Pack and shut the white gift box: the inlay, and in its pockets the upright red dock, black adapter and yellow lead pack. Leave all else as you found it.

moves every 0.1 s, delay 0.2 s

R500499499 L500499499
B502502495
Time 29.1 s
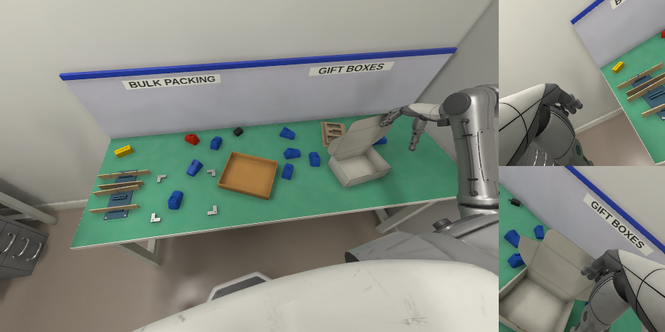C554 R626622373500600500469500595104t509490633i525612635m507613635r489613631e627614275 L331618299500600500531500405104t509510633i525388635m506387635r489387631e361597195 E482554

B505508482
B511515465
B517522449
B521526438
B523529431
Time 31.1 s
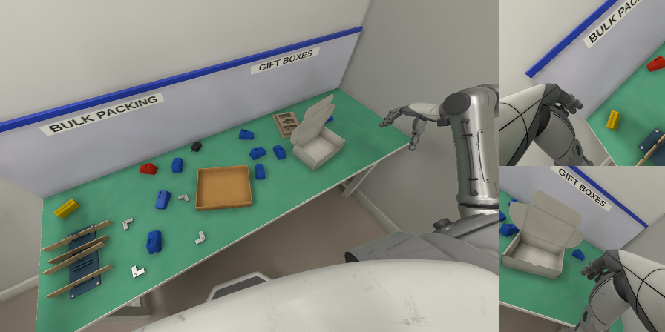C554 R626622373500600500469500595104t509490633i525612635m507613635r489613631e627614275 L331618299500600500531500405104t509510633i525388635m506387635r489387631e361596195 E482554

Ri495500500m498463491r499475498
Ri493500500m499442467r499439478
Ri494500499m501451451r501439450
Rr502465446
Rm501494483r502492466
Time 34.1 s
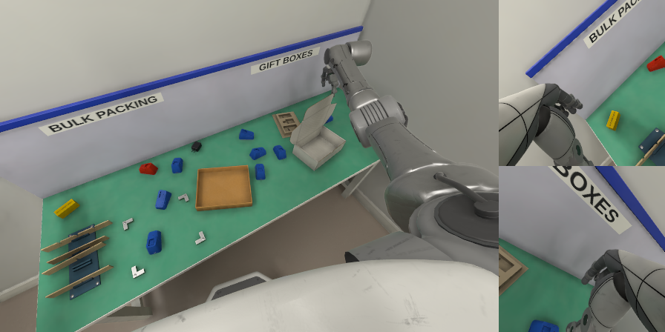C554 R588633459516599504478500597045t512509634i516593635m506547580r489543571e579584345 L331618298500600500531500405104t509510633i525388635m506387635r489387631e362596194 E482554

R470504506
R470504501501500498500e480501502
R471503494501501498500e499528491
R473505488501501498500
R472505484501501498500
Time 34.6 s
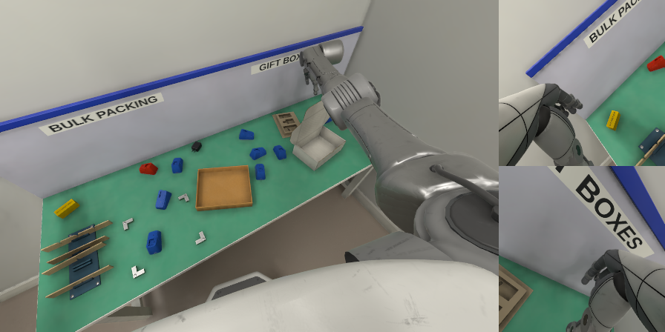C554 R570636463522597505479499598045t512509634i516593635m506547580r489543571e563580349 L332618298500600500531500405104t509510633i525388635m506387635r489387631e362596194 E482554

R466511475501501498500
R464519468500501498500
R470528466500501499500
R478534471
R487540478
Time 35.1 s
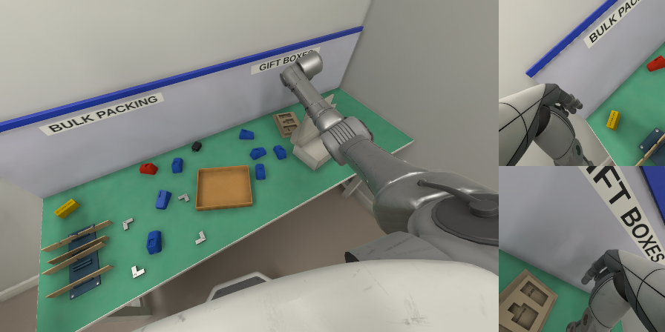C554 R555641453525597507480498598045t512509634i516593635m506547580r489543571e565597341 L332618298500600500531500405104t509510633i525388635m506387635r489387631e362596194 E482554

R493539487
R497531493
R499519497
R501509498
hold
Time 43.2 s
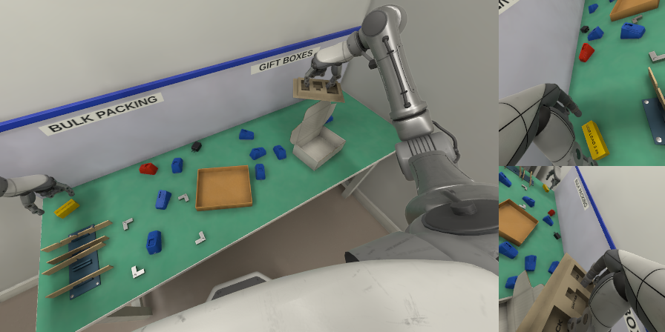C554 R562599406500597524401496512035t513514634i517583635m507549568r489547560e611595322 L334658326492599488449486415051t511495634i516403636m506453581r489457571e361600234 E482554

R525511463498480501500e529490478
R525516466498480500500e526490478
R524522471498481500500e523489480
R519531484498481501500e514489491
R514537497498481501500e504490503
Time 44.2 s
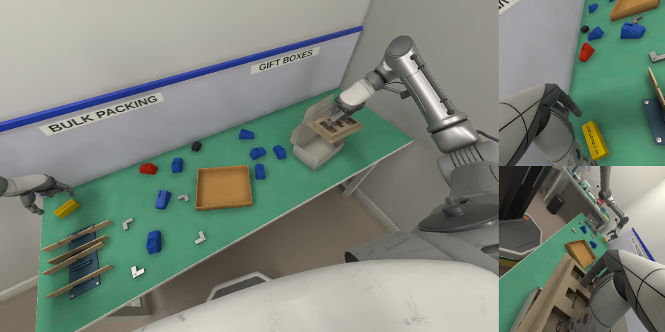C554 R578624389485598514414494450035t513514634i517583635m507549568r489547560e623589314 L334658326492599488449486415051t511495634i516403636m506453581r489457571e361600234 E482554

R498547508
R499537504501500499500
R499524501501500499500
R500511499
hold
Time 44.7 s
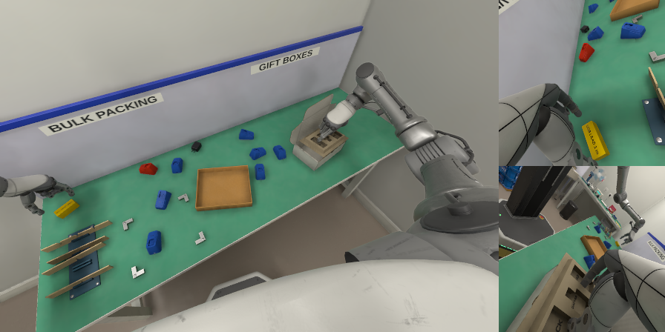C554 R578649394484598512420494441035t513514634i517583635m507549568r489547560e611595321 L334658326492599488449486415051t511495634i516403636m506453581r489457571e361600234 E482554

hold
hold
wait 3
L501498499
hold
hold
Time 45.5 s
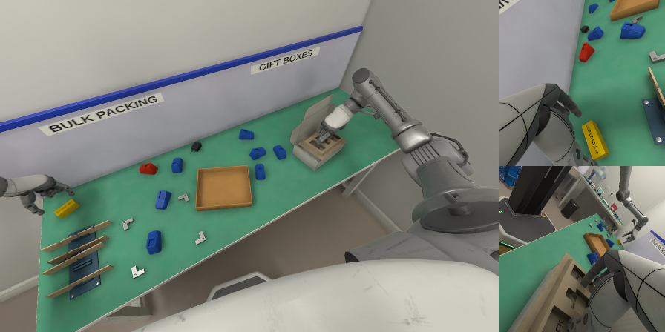C554 R578651394484598512420494441035t513514634i517583635m507549568r489547560e611596321 L334658326492599488449486415051t511495634i516403636m506453581r489457571e361600234 E482554

hold
R500501502
R499502505
R499503506499501499500
R499503505
R499505503
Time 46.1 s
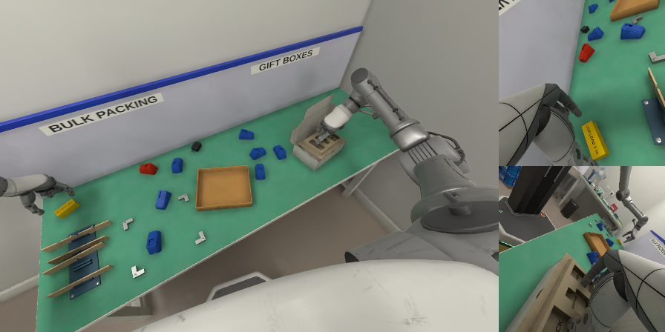C554 R577652396484598512420494441035t513514634i517583635m507549568r489547560e610596322 L334658326492599488449486415051t511495634i516403636m506453581r489457571e361600234 E482554

R500506501
R500504501
R500501503
R500499504
R501499503501500500500t503514499
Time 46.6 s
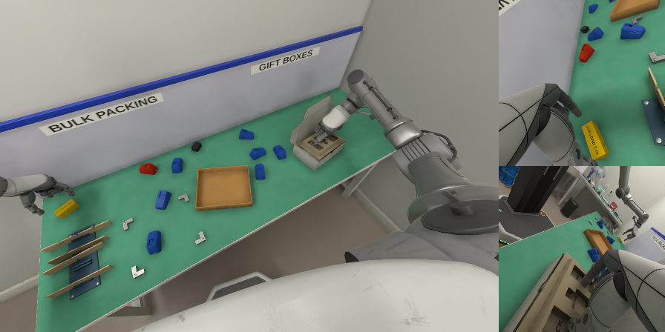C554 R577655398485598512419494441035t513514634i517583635m507549568r489547560e607596325 L334658326492599488449486415051t511495634i516403636m506453581r489457571e361600234 E482554

R501501501503500500500
R501504498505500500500
R501505497505500500500
R500505497505500501500
R500508497504500501500t504514499
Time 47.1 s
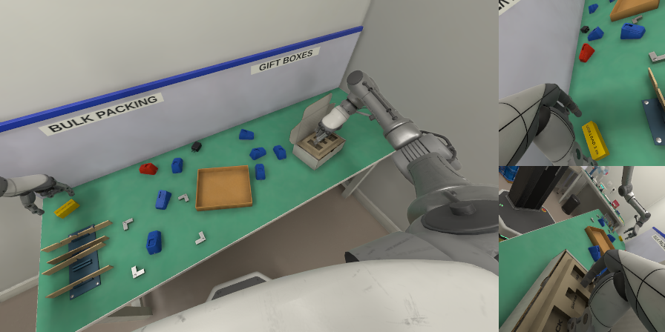C554 R577656399485598516419497441035t513514634i517583635m507549568r489547560e607596324 L334658326492599488449486415051t511495634i516403636m506453581r489457571e361600234 E482554

R500512498t504514499
R500518498t504514499
R500521498t504514499
R500520497t504514499
R500516497t504514499i500486498
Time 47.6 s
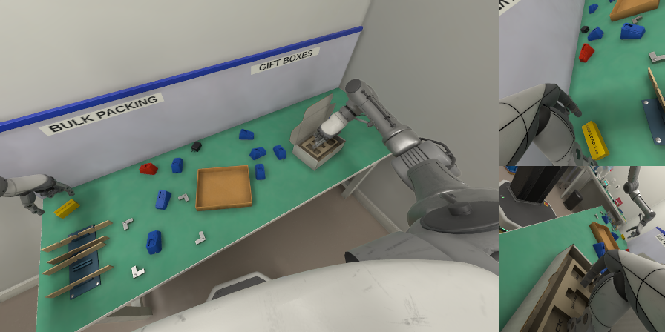C554 R577663399484597520419499441035t513514634i517583635m507549568r489547560e607599322 L334658326492599488449486415051t511495634i516403636m506453581r489457571e361600234 E482554

R500511498t504514499
R500508499t504514499
Rt504514499
R500501499t504515499
Rt504515499
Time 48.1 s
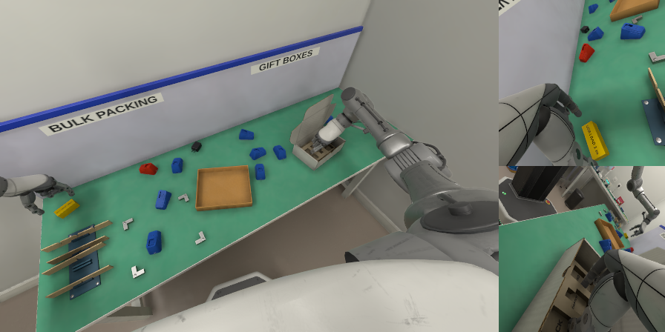C554 R577670398484597520419499441035t513514634i515583635m507549568r489547560e604602322 L334658326492599488449486415051t511495634i516403636m506453581r489457571e361600234 E482554

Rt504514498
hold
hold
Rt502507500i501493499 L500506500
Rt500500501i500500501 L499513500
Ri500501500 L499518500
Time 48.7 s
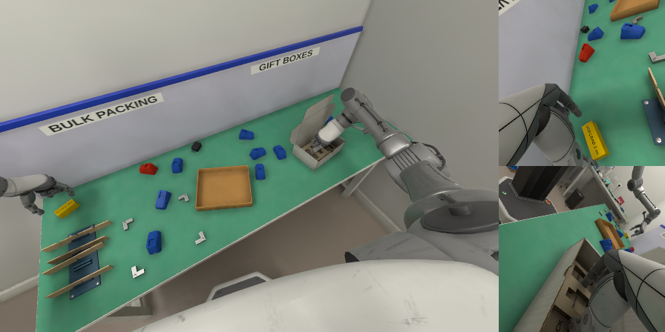C554 R577670398484597520419499441035t513514634i515583635m507549568r489547560e604602322 L334658326492599488449486415051t511495634i516403636m506453581r489457571e361600234 E482554

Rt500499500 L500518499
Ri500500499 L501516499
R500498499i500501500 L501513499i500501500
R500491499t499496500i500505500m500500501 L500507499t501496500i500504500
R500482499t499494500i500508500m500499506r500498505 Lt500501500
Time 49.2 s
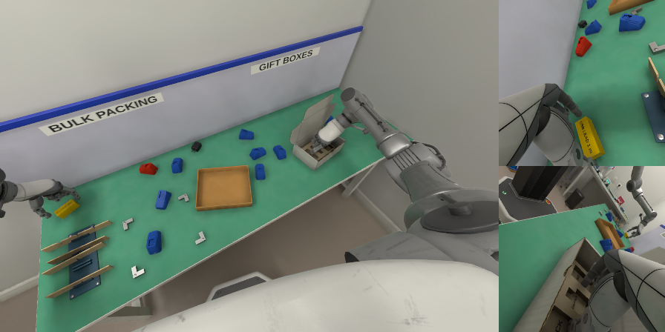C554 R577670398484597520419499441039t512512634i515585635m507549568r489547560e604602322 L334667326492599488449486415051t511495634i516403636m506453581r489457571e364603237 E482554

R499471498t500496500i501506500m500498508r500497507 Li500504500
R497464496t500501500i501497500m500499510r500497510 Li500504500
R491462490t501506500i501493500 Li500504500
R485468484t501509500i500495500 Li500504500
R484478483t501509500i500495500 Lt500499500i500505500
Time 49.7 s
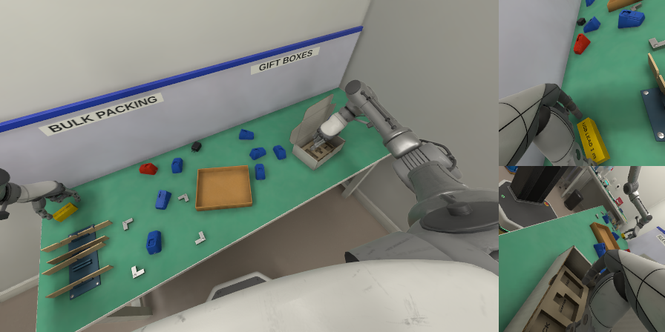C554 R576658397484597520419499441043t512508634i516590635m507547578r489543570e611599319 L334668326492599488449485415050t511497634i516409636m506453581r489457571e364603237 E482554

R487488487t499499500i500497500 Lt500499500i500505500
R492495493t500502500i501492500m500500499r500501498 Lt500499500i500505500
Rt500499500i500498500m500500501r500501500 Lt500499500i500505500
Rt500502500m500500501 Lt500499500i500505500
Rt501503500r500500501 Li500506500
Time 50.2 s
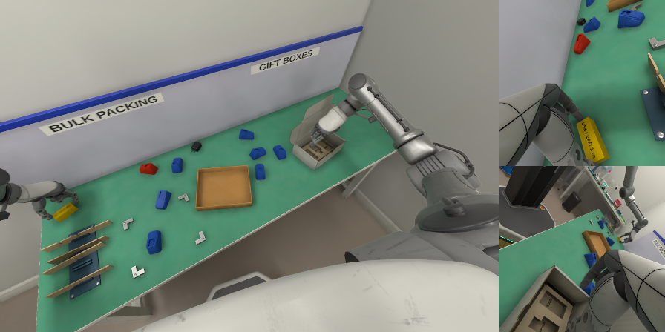C554 R570650391484597520419499441032t513515634i517581635m507547579r489544570e614600315 L334669326492599488449486415047t511498634i516417636m506453581r489457571e364603237 E482554

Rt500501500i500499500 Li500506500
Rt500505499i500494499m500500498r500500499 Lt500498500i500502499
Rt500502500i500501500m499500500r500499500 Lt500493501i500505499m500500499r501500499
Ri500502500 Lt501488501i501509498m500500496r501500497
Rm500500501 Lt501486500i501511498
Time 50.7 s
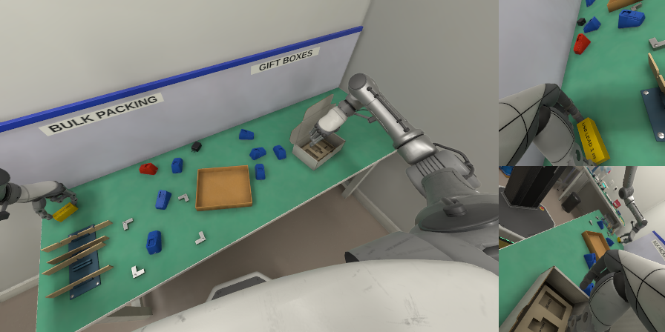C554 R570650391484597520419499441029t513518634i516580635m507547580r489544571e614600315 L334669326492599488449486415045t511498634i516421636m507453581r489457571e364603237 E482554

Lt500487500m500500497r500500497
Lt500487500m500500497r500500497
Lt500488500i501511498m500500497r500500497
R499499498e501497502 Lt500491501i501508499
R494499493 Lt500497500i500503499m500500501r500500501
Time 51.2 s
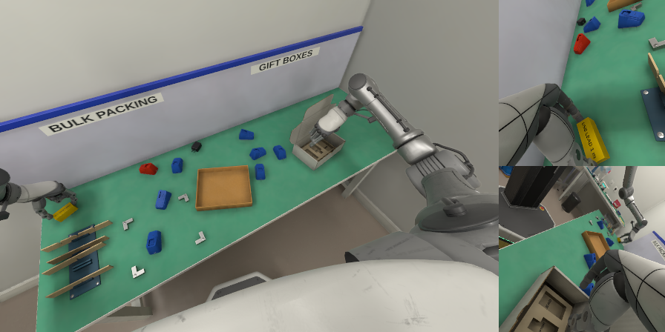C554 R570650391484597520419499441029t513519634i516582635m507547580r489543571e614600315 L334669326492599488449486415043t511496634i516422635m507453576r490457567e364603237 E482554

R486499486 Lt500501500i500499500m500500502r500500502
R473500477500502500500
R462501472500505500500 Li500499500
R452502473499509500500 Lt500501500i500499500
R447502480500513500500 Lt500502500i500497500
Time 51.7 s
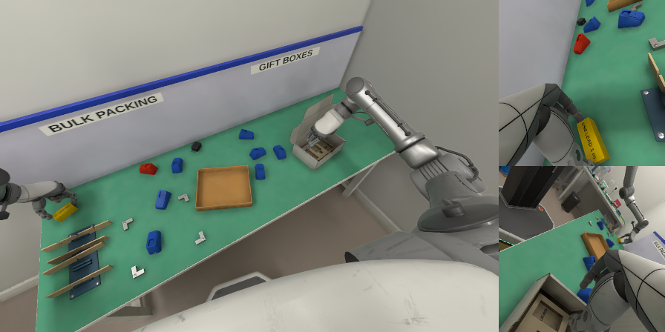C554 R564650386485597520419499442029t513519634i516582635m507547580r489543571e616601312 L334668326492599488449486415045t511498634i516421635m507453576r490457567e364603237 E482554

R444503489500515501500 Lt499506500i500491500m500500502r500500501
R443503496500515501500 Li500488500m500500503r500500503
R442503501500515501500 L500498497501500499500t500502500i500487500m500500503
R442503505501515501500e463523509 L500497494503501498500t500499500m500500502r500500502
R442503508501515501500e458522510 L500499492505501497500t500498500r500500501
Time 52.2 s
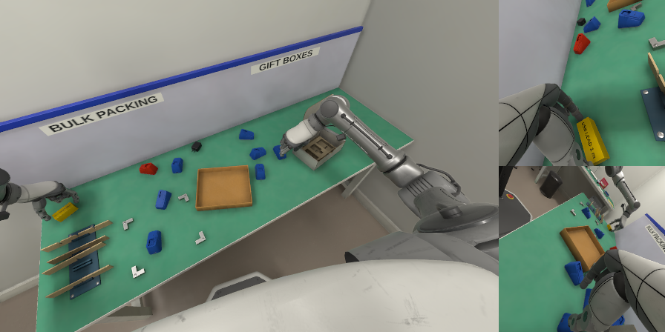C554 R538652378490597522408499461029t513519634i516582635m507547580r489543571e611611307 L334669326492599488449486415056t510504634i516411635m507453578r490457569e364603237 E482554

R442503510501515500500e455519511 L500500491506501495500t500498500m500500501
R443503512501515500500e452516512 L499500493507500495500t500497500
R444503513501515500500e449515511 L500501495506500495500
R444503514501515500500 L501500497504500497500t501497500
R444503515501515500500 Li500502500r500500501
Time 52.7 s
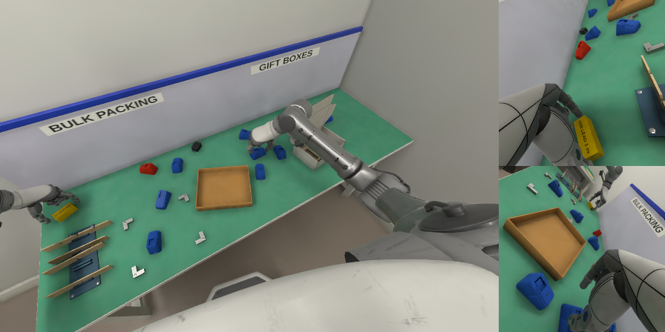C554 R508654383496597524401499487029t513519634i516582635m507547580r489543571e590621312 L334669323498600497447496415057t510501634i516403635m507453580r490457571e364604232 E482554

R444503516501515500500 Lt501496500i500505500
R444502516501515500500 L501498500t501495500i500505500
R445502517501515500500 Lt501495500i500505500
R445502517502514499500 Lt501495500i500505500
R445503517502512499500e450483516 Lt501495500i500505500
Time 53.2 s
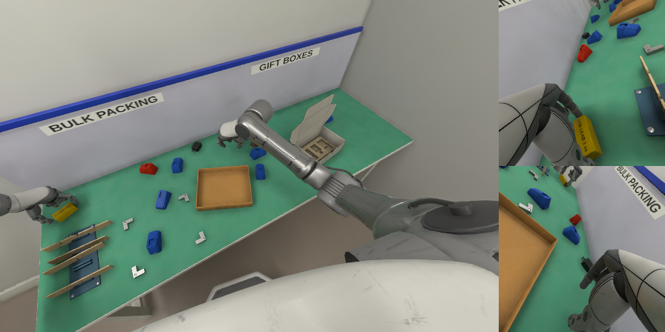C554 R479656390503597524401500513029t513519634i516582635m507547580r489543571e563625318 L334669323501600500447501415049t511496634i516408635m507453580r490457572e364605231 E482554

R445503517501509500500e460472525 Lt501495500i500505500
R449503518501505500500e464465529 Lt501496500i500501500
R454504517e460468520 Lt500497500i500504500r500500499
R467506513e463477509 Lt500493500i501508499m500500497r500500497
R479506508 Lt500489500i501512499
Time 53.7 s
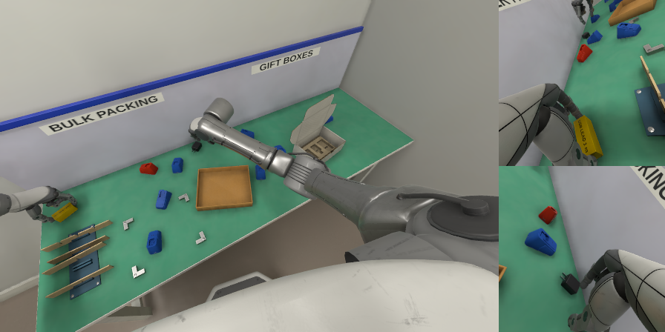C554 R451657399508597523405500531029t513519634i516582635m507547580r489543571e539615327 L334669323501600500447501415041t512490634i516413635m507453580r490457572e365605231 E482554

R491504504 Lt500489500m500500496r500500497
Lt500488499i500511499m500500497r500500497
Lt500488499m500500497r500500497
Lt500488499i501511499m500500497r500500497
Lt500489499m500500497r500500497
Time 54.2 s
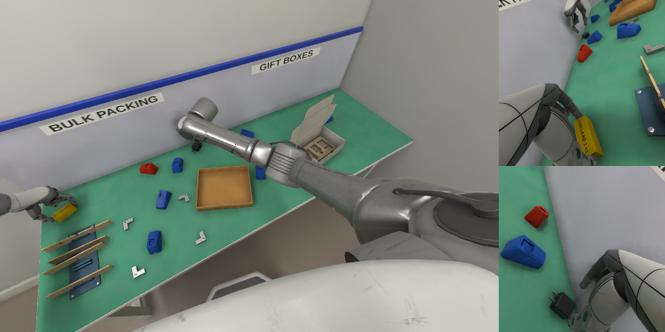C554 R440660403508597524405500532029t513519634i516582635m507547580r489543571e528608329 L334669323501600500447501415040t512489634i516414635m507453576r490457567e365605231 E482554

Lt500489499m500500497r500499497
Lt500489500m500500497r500499497
Lt500489500m500500497
Lt500488500m500499497r499499498
L502498499t500488499
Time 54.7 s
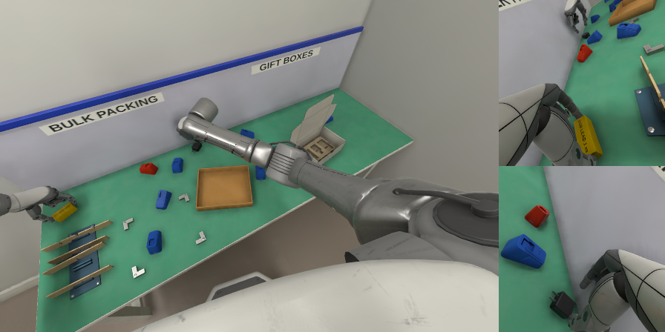C554 R440660403508597524405500531029t513519634i516582635m507547580r489543571e528608329 L334669323501600500447501415040t512489634i517414635m507453571r490456562e365605231 E482554

Lt500488499m500499499r500498499
L501498499t500488499
R502502500501501501500 Lt500489499
R502508500501502502500 Lt500489499
R502514500501503503500 Lt500489499
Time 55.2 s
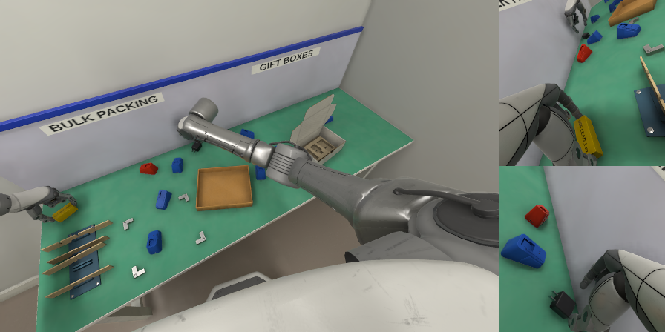C554 R440660403508597524405500532029t513519634i516582635m507547580r489543571e528609329 L334669323501600500447501415040t512489634i517414635m507452568r489453560e365605230 E482554

R502516500501503503500 Lt500488499
R502515500501502502500 Lt500488499
R502514499 Lt500489500
R501509499 Lt500489500
Lt500489499
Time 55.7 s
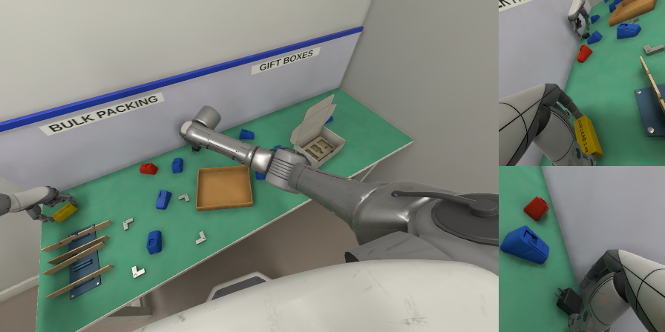C554 R441667403506597525407496535029t513519634i516582635m507547580r489543571e528611326 L334669323501600500447501415040t512489634i517414635m507452568r489453560e365605230 E482554

R501499499 Lt500488499
Rt501503500i500499500 Lt500488499
Rt501506500i500496500 Lt500489499
Lt500489499
Rt501505500i500496500 Lt500489499
Rt501504500i500496500 Lt500488500
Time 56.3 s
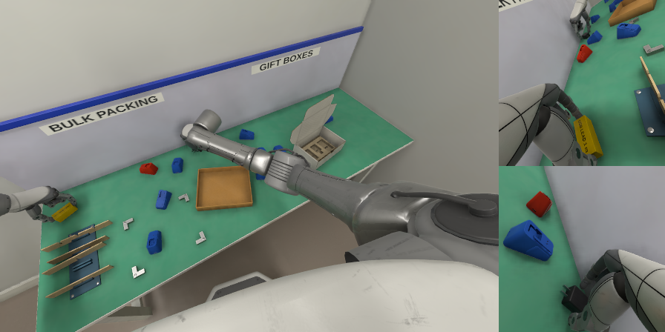C554 R441670403506597526407496535025t514522634i516580635m507547580r489543571e527612326 L334669323501600500447501415040t512489634i517414635m507452568r489453560e365605230 E482554

Rt501504500i500496500 Lt500488500
Rt501504500i500496500 Lt500488499
Rt501504500i500496500 Lt500489499
Rt500501500i499500500 Lt500489499
Rt500506498i500494498m500500499r500501499 Lt500489499
Rt501513497i501488497m500500497r500500497 Lt500488499
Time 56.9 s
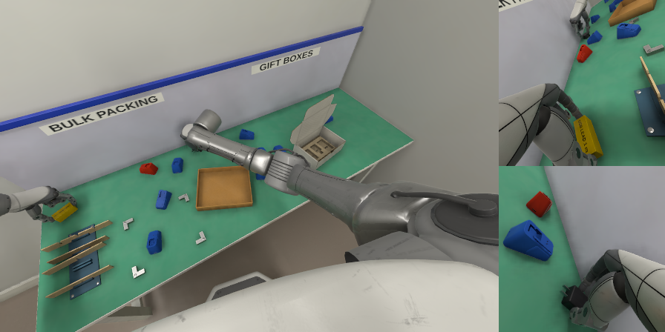C554 R441669403506597526407496535016t515529635i517575636m507547580r489543571e527612326 L334669323501600500447501415040t512489634i517414635m507452568r489453560e365605230 E482554

Rt501517495i502483496m500500496r500500497 Lt500488499
Rt501517495r500500497 Lt500489499
Rt501517495m500500497r500500497 Lt500489499
Rt501516495i503483495m500500497r500500497 Lt500489499
Rt501516495m500500497r500500497 Lt500489500
